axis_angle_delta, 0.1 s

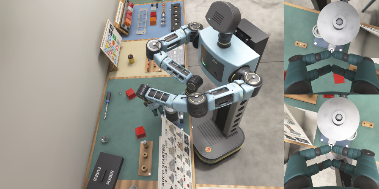R 325 41 957, 30 -8 -95, -26 -96 0, 1, tips 19 -9 109, 19 8 109, -19 6 109, -19 -7 109. L 450 -20 956, -30 7 -95, 27 96 -1, 1, tips 19 8 109, 19 -8 109, -19 -7 108, -19 6 109. Base. Camera 696 677 2124, -14 -59 -80, -89 42 -16

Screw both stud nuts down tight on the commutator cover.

right position: 0.8 0.9 0.0; rotation: 0.00 0.00 -1.00 39.0; gripper: 0.0; thumb: 0.0 0.5 -0.4; index: 0.0 -0.8 -0.6; middle: 0.0 -0.6 -0.5; ring: 0.0 0.6 -0.5
left position: -0.8 -1.1 -0.1; rotation: 0.00 -0.01 -1.00 39.0; gripper: 0.0; thumb: 0.0 -0.5 -0.3; index: 0.0 0.7 -0.5; middle: 0.0 0.5 -0.4; ring: 0.0 -0.5 -0.4
base: 0.0 0.0 0.0
